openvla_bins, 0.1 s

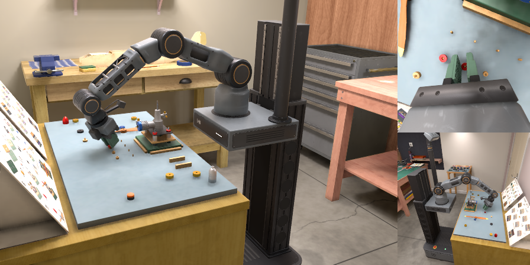R -310 30 1368, 26 68 69, 83 21 -52, 15. Base. Camera 550, 2 -94 -34

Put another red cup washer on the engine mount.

128 125 127 128 128 128 0 128 128 128
